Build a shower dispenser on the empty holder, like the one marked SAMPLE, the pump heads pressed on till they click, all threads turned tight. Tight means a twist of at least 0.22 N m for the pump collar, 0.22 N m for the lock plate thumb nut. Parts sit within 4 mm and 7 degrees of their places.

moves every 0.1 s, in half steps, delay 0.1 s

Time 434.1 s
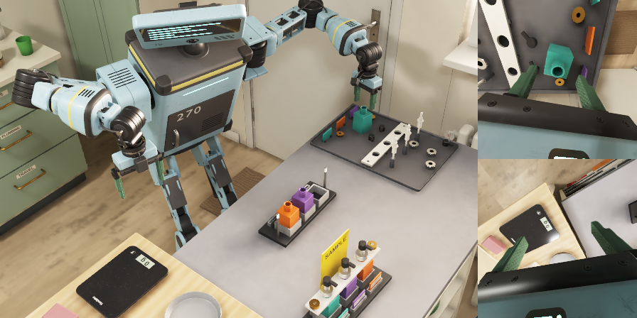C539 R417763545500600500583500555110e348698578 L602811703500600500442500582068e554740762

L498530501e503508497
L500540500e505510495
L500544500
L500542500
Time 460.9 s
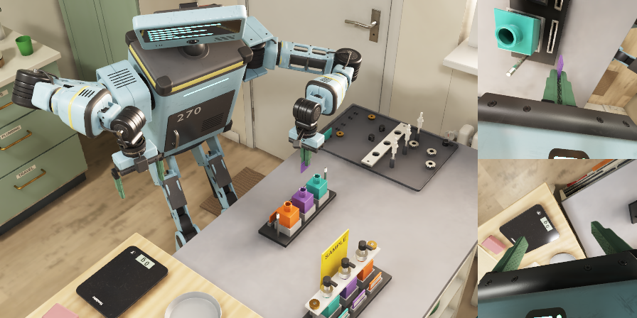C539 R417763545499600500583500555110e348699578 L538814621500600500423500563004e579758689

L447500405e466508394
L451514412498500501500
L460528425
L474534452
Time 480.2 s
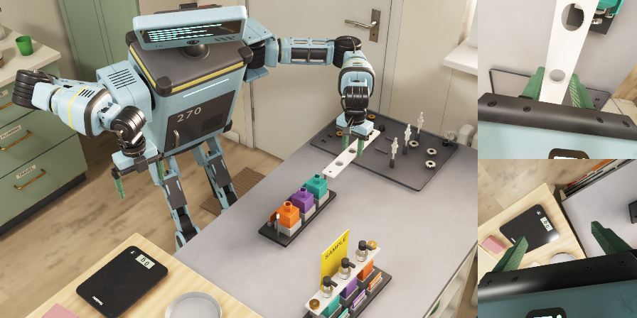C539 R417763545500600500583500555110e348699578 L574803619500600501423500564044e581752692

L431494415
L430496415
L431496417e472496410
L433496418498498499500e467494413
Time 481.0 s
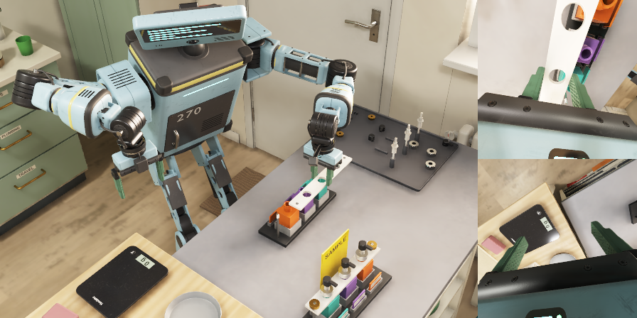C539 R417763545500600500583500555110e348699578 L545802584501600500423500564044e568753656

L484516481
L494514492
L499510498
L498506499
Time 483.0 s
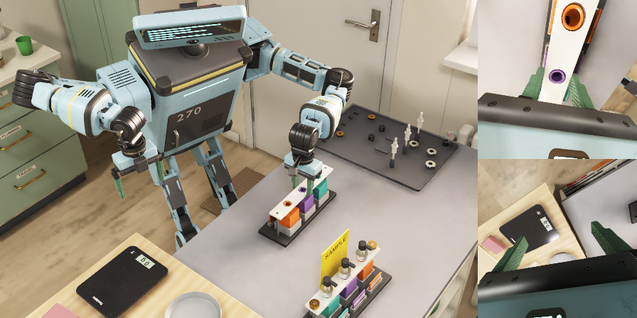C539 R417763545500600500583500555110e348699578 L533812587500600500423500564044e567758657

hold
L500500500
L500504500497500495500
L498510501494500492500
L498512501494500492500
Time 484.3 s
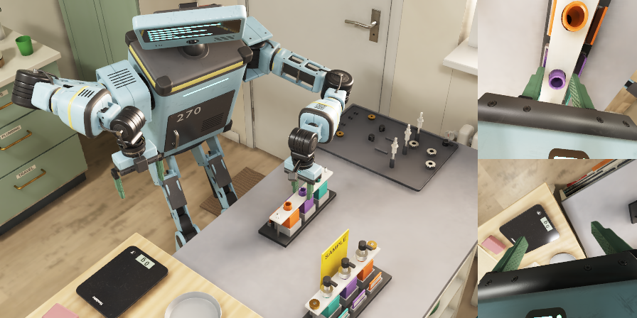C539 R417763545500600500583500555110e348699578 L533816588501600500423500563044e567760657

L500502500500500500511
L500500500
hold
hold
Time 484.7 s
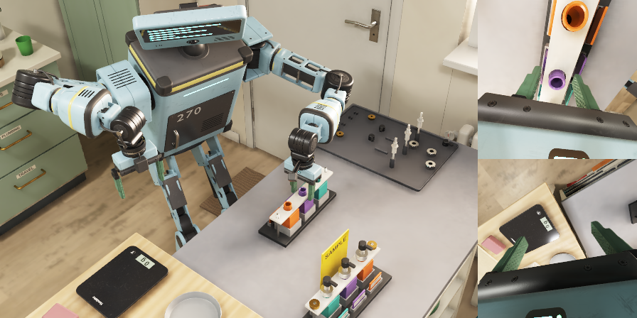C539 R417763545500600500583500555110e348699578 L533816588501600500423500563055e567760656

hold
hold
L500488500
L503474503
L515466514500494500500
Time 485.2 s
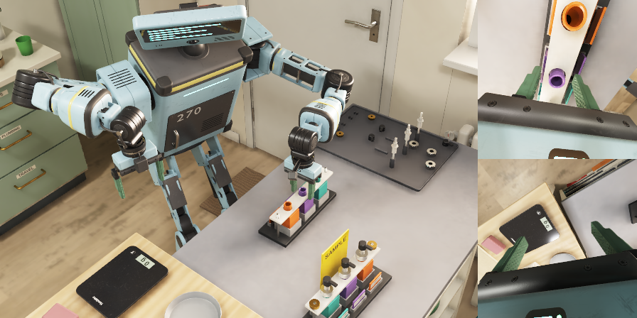C539 R417763545500600500583500555110e348699578 L533813588501600500423500563055e567759657

L530466529500486500476
L551470549500478500500
L565476565500470500500
L575482574502466501500e538484589
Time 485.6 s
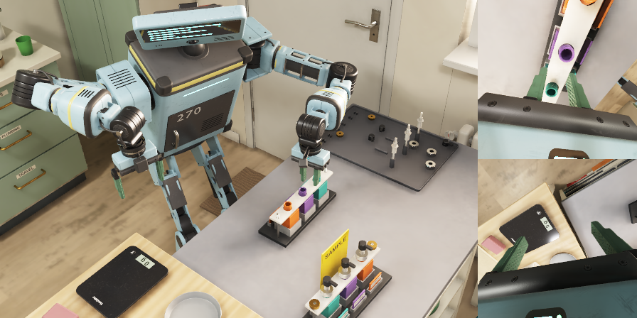C539 R417763545500600500583500555110e348699578 L544807598501600500413501550031e574756668

L577484576502464501500e533484594
L579486575500464500500e525488592
L582488574500464500500e519490592
L585490570502464501500e513488584
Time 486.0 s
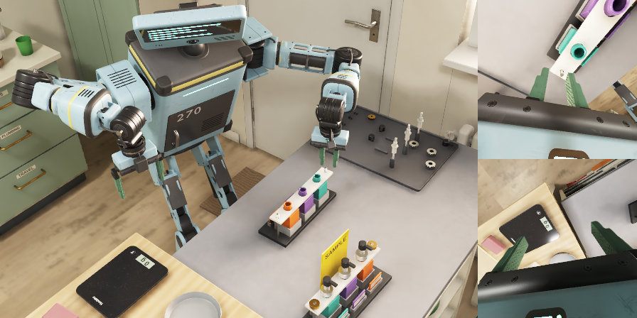C539 R417763545500600500583500555110e348699578 L559804612501600500404501528031e579754684

L586488564502464501500
L592488560500464500500
L594488558500464500500
L595488554500464500500
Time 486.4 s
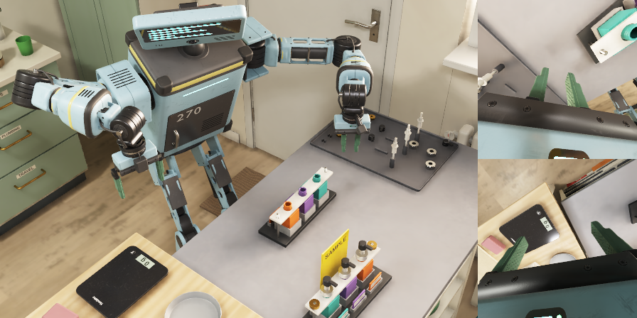C539 R417763545500600500583500555110e348699578 L578801626500600500400500501031e581751701

L597488549500464500500
L600488545502464499500
L598492543502466499500
L595496538501466498500
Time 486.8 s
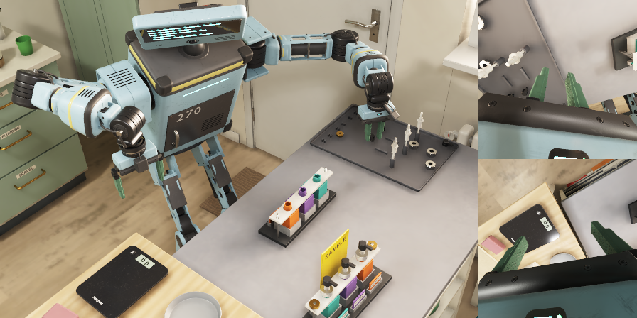C539 R417763545500600500583500555110e348699578 L602799638500600500404500471031e580750711

L586502535501470498500
L565508528501478498500e499494502
L545512518500484500500
L525514509
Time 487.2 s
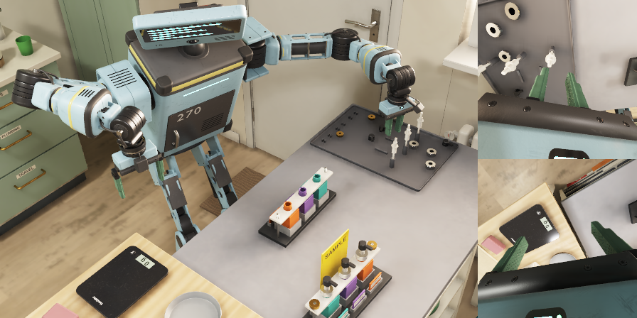C539 R417763545500600500583500555110e348699578 L617800644500600500411500453031e580749711

L512514503501496498500
L504512501
L500508500
hold
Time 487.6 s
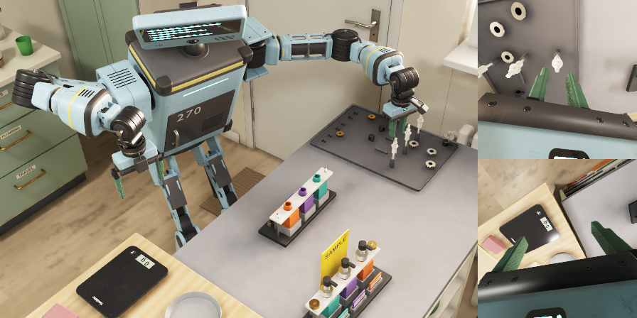C539 R417763545500600500583500555110e348699578 L619803644500600501412501452031e580750711

hold
L500512500
L502524501499500502500
L502538501
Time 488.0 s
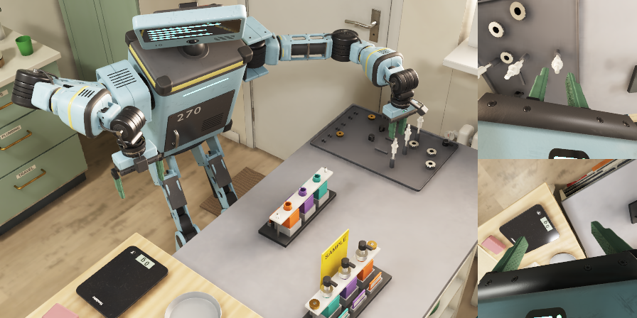C539 R417763545500600500583500555110e348699578 L619805645500600501412500452031e580751711

L500544500
L500540500
L500530500
L500516500
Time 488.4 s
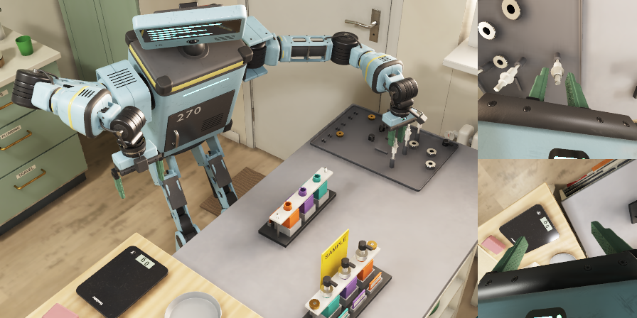C539 R417763545500600500583500555110e348699578 L619813644499600500412500452031e580753710

L500504500
hold
L500500500500500500470
hold
hold
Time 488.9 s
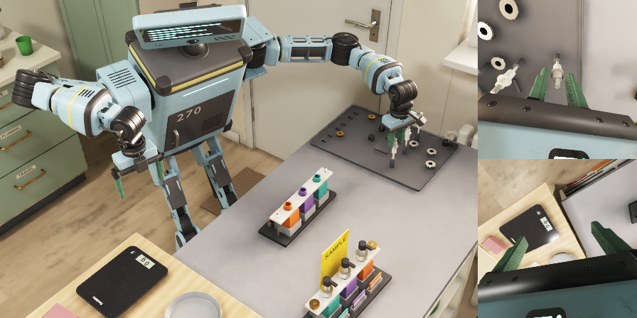C539 R417763545500600500583500555110e348699578 L619814644500600500412500452017e580753710

hold
hold
hold
L500488500
L500472500
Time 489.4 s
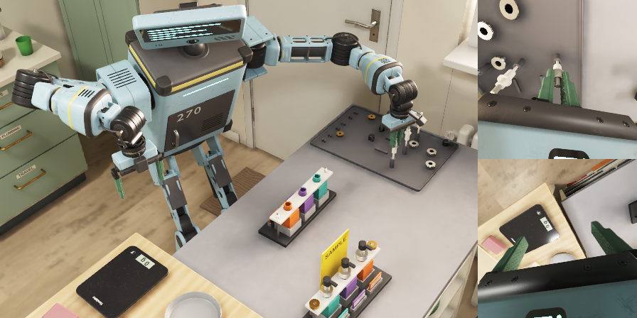C539 R417763545500600500583500555110e348699578 L619814644499600501412500452013e580753710

L500452500
L498440499
L488444491
L474456481500498500500
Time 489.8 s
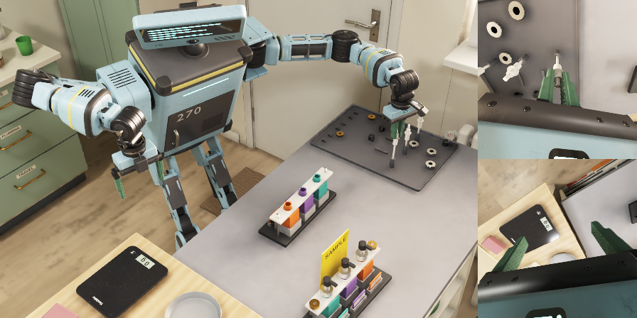C539 R417763545500600500583500555110e348699578 L618802644500600500412500452013e580750711

L453464465500494500500
L433468449500492500500
L421474440500492500500e504488470
L415478438500490500500e504490462
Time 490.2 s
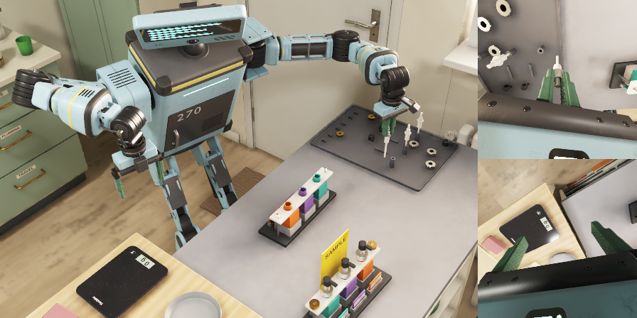C539 R417763545500600500583500555110e348699578 L605795634500600500415500447013e581748707

L413480438499490502500
L414480436499490502500
L416482436500490500500
L414482436500492500500
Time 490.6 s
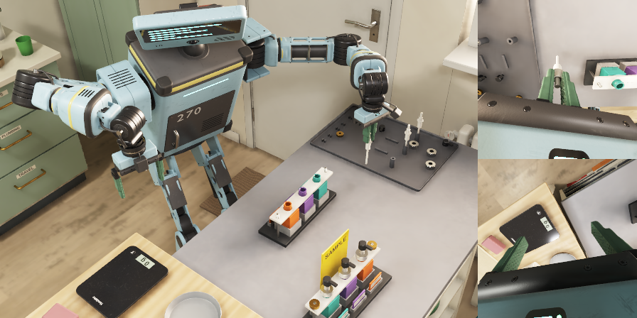C539 R417763545500600500583500555110e348699578 L586791620500600500419500441013e581748696

L414482436499492502500
L414482436499490502500
L413482438500490500500e486488428
L415482438500492500500
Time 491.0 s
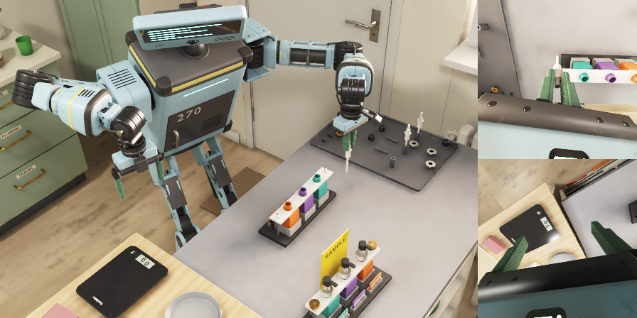C539 R417763545500600500583500555110e348699578 L567787606500600500424500435013e579747681

L416482436500492500500
L416482436500490500500
L414480436500490500500
L414482436500490500500
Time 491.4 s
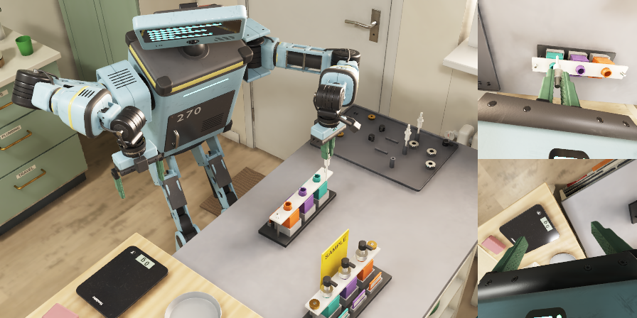C539 R417763545499600500583500555110e348699578 L548782592500600500429500430013e572744663

L413484438498490499500e456482426
L415486438498492501500e452464431
L420490442499492502500e449466435
L430496446500492500500
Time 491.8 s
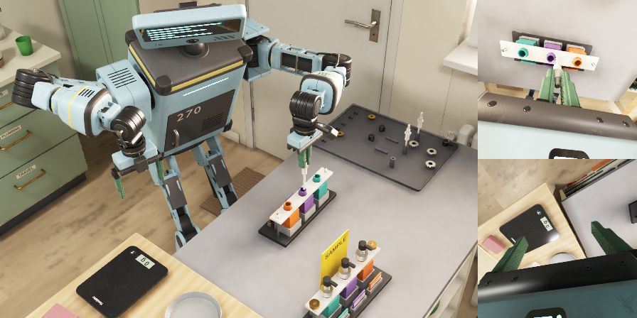C539 R417763545500600500583500555110e348698578 L530779579500600500434500425013e562739647

L445504458498494499500
L464508472498496499500
L481514487
L491514494
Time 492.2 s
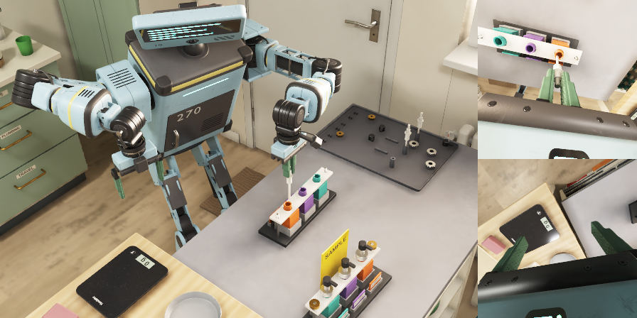C539 R417763545500600500583500555110e348699578 L521781572500600500436500423013e555739640

L497512497
L498508499
hold
hold
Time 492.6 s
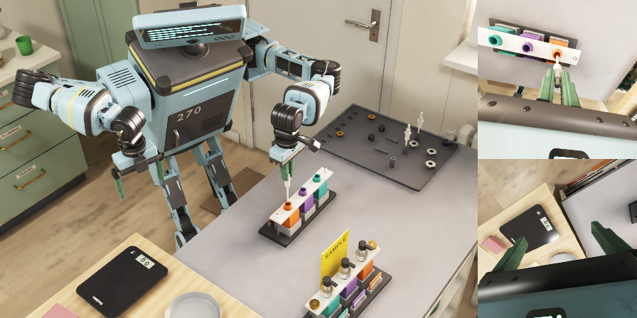C539 R417763545500600500583500555110e348699578 L520783572500600500436500423013e555740640

hold
L502512501
L500526500
L500544500
L500556500498498499500
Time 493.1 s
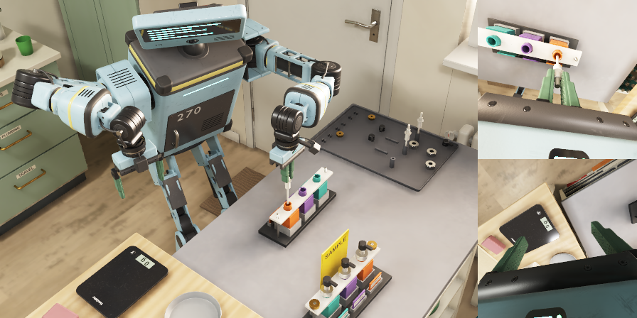C539 R417763545500600500583500555110e348699578 L520787572500600500436500423013e555742640

L499560502
L502554501
L502542501
L500530500
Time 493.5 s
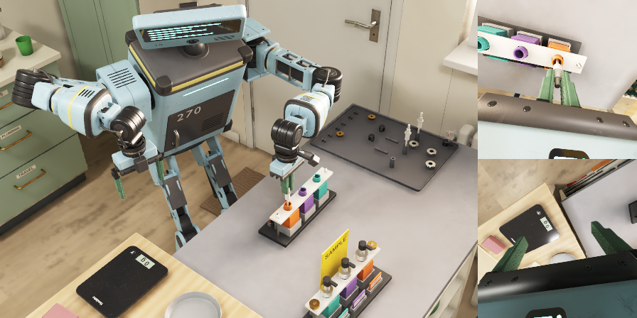C539 R417763545500600500583500555110e348699578 L520798572500600499437500423013e556748640

L498524499
L500524500
L500528500
L500532500
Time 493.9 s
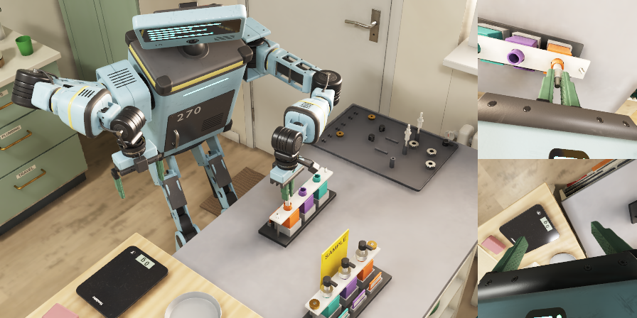C539 R417763545500600500583500555110e348699578 L520805572501600499437500423013e555752641

L500528500
L500518500
L500508500
hold
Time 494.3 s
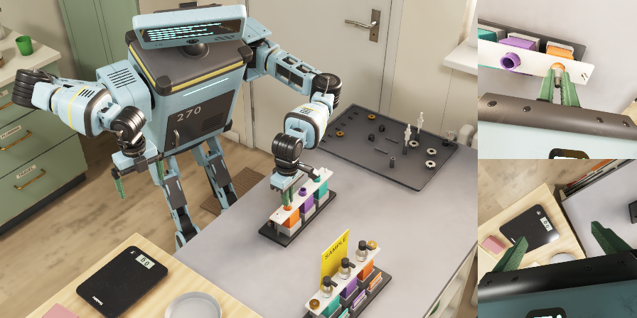C539 R417763545500600500583500555110e348699578 L520809572501600499437500423013e555753641

hold
L500504500500500500516
L500500500
hold
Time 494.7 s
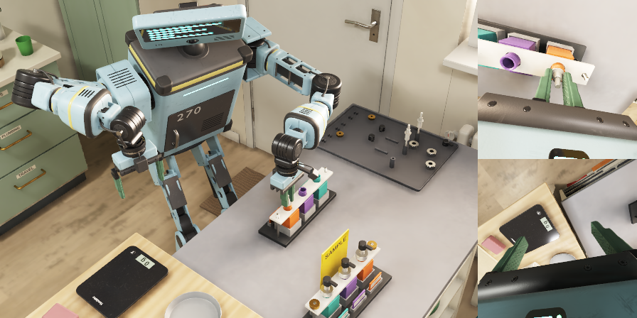C539 R417763545500600500583500555110e348699578 L520809572501600499437500423029e555754641

hold
hold
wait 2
L500488500
L502472501
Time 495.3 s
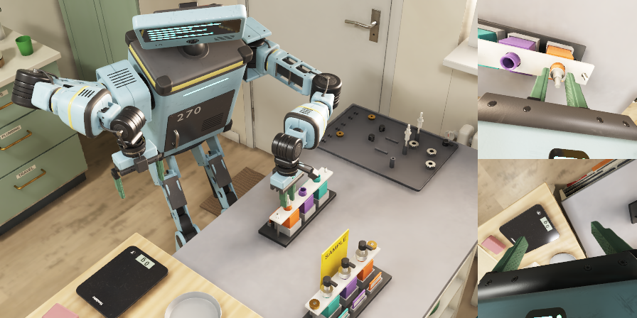C539 R417763545500600500583500555110e348699578 L520809572501600499437500423029e555753641

L503448503
L507430506
L517424513
L531428525
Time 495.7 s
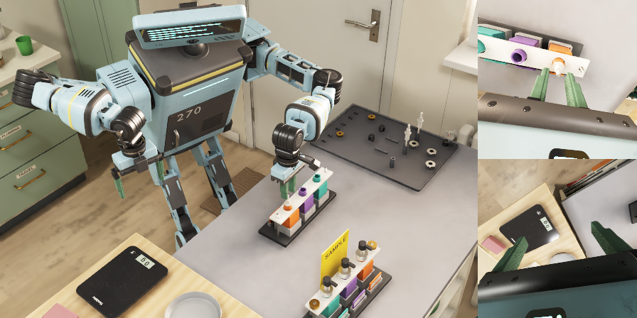C539 R417763545500600500583500555110e348699578 L522797573501600499437499423029e557746642

L551442541
L567460553502502501500
L579480562
L582496565
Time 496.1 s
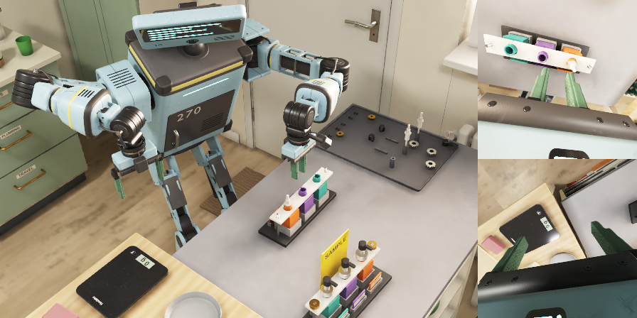C539 R417763545500600500583500555110e348699578 L534785582501600499436500423029e567742654

L582506565
L582510565
L584510566e536500584
L583510568
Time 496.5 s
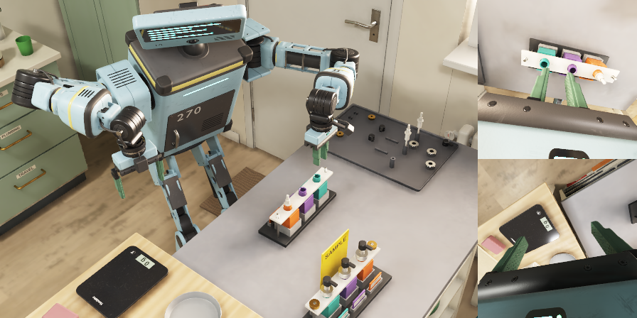C539 R417763545500600500583500555110e348699578 L552787597500600499436499423029e576743672

L583508568501502498500
L584510566
L582510565
L582510565502500501500
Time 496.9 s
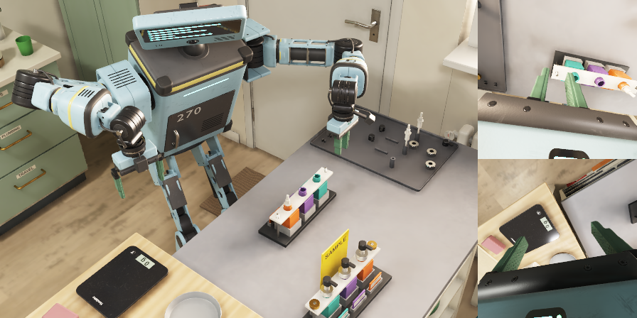C539 R417763545500600500583500555110e348699578 L570789611501600499435500424029e580745689

L582510565
L584510566
L584510566
L581510567500502500500e497496557
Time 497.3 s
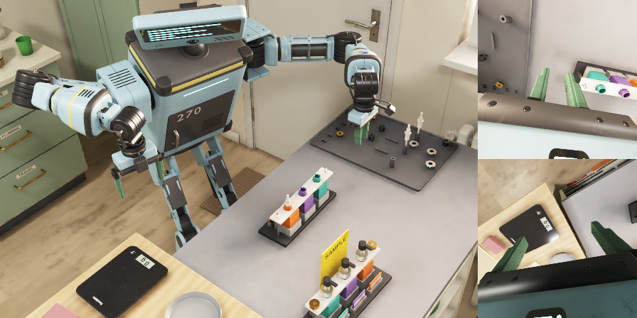C539 R417763545500600500583500555110e348699578 L588791626500600500435500424029e581746703

L583510568
L584510566
L582512565
L582510565
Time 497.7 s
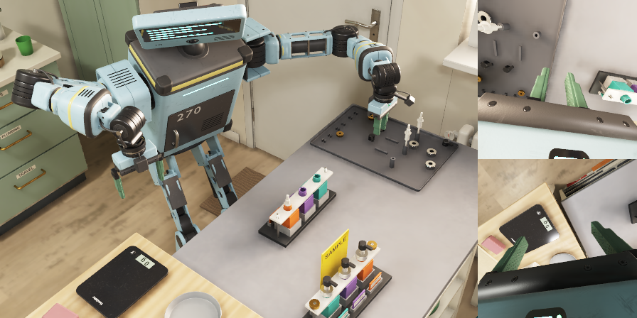C539 R417763545500600500583500555110e348699578 L606793640500600500435500424029e580746713

L584510566
L582514565
L575518559
L565520551
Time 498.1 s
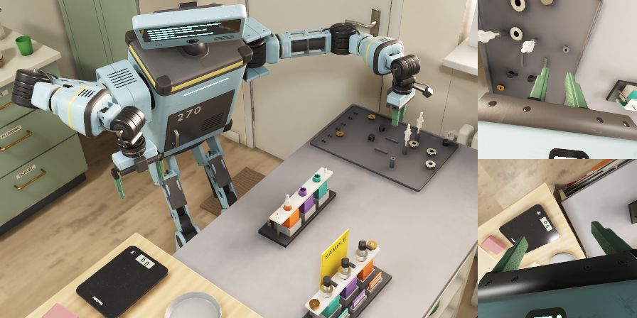C539 R417763545500600500583500555110e348699578 L624796655500600500435500424029e579747717

L548520538
L531520525502502499500
L517518513
L507516506
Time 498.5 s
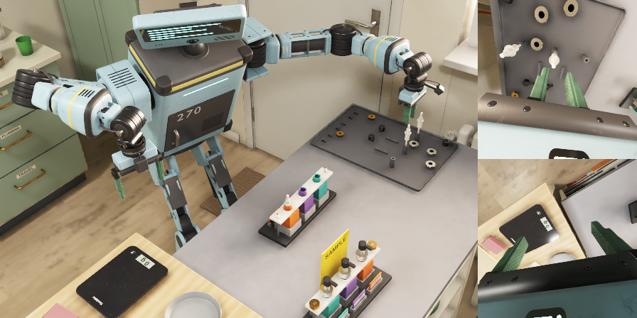C539 R417763545500600500583500555110e348699578 L634800662500600500434500425029e580748716

L501512502
L500508500
hold
hold
